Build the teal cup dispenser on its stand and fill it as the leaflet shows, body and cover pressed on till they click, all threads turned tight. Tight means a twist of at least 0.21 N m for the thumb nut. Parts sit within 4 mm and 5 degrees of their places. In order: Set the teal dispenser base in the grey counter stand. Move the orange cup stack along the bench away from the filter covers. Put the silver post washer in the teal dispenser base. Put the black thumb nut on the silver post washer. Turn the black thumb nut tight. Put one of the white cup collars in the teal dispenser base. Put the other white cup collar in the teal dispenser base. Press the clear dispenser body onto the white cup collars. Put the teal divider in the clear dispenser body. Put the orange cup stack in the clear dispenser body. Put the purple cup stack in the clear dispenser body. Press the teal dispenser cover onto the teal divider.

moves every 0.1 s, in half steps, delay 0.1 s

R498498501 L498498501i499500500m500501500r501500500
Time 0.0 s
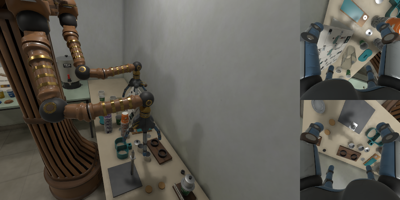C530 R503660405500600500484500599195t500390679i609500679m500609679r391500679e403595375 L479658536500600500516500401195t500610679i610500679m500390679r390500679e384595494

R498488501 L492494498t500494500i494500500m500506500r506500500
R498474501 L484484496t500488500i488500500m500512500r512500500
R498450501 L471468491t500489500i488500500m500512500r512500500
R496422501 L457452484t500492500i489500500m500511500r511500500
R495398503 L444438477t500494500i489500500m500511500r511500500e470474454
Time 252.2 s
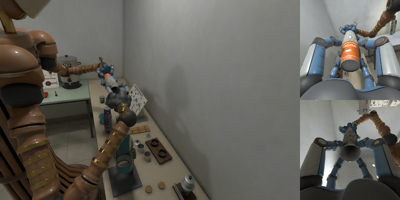C530 R454602442458499591439426470065t500458678i543500679m500543679r458500679e431653304 L431600490542500409422450464075t500547678i548500679m500452679r452500679e302629571

R497498496 L465504570502500501500e460492490
R502498488 L461522572513500505500e456466501
R510496473500500500500 L465544561527500512500e461438518
R518480453489500494500 L478564529544502519500e485424533
R525458436475500487500 L491576495557502526500e510412544
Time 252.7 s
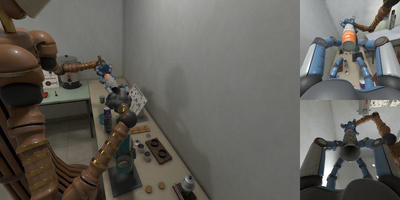C530 R455601439458499591439426471065t500458678i543500679m500543679r458500679e430653302 L423606507543510410424450458075t500547678i548500679m500452679r452500679e291623570

R526438435459498480500e583372442 L499576477564502530500e536418547
R521426441447498476500e601362468 L501568473564500530500e558432545
R515430456451500478500e595374492 L501556480555500525500e568448539
R510444469459500480500e577394505 L501544485546500520500e571462533
R505452473462498482500e566398508 L499540486541500517500e576470527
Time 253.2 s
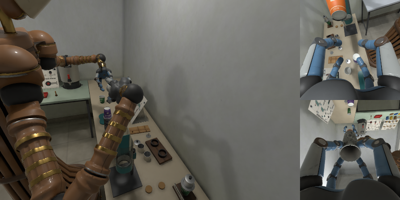C530 R461589424460537584427431496065t500458678i543500679m500543679r458500679e451620291 L422626504534560427434460437075t500547678i548500679m500452679r452500679e301605580

R505452473464498483500e554378502 L500540484541500517500e582460528
R505452473462500482500e544364499 L501540482541500517500
R506454472462500482500e534356505 L501542480540500519500
R508454472460500481500e526354507 L501546480540500519500
R507454470459500480500e517354516 L501550480541500517500
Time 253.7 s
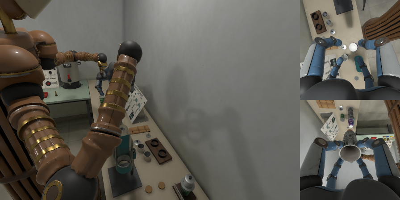C530 R465576415472574561416450521065t500458678i543500679m500543679r458500679e464585291 L422640501519589459440477423075t500547678i548500679m500452679r452500679e324591588

R508450468457498479500e510358524 L501554480541500517500e642446493
R510450460454500480500e500358530 L501556480539500516500e645478480
R515454447447500476500e488358530 L501558482535500514500e635494473
R514474444448500474500e477372526 L500554487528500511500
R506516463457500479500e468396517 L498540492515500506500
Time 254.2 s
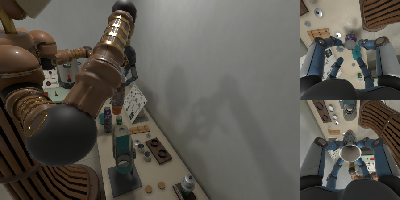C530 R469564403489597523408481536065t500458678i543500679m500543679r458500679e464546296 L423656497503600493443496418075t500547678i548500679m500452679r452500679e360580586

R501546480471500487500e475436509 L495524497
R499542493485500494500e494480506
R498524499e505502503 L497500501500500500500
R498512499
R499504497501500498500
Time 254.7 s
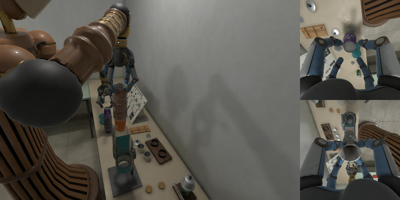C530 R471572397500600500407500538065t500458678i543500679m500543679r458500679e459531298 L423662497500600500443500418075t500547678i548500679m500452679r452500679e367581584

R496498498
hold
hold
hold
hold
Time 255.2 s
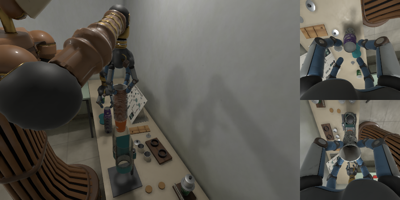C530 R471572397500600500407500538065t500458678i543500679m500543679r458500679e459531298 L423662497500600500443500418075t500547678i548500679m500452679r452500679e367581584

hold
hold
hold
R495498502
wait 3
R497508501
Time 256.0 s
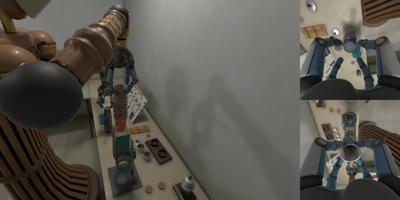C530 R471572397500600500407500538065t500458678i543500679m500543679r458500679e459531298 L423662497500600500443500418075t500547678i548500679m500452679r452500679e367581584

R497520501501500503500
R497542501502498505500 L498500499
R497562501e513538493
R497578501e513542493
R496586500e512546491
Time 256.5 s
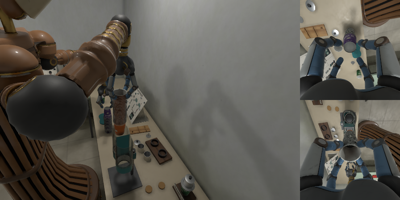C530 R471582398498600501407497537065t500458678i543500679m500543679r458500679e461537297 L423662497500600500443500418075t500547678i548500679m500452679r452500679e367581584

R496590500e512550491
R496590500e512552491
R496590500e512554491
R496592498e512556495
R497590501e511552497
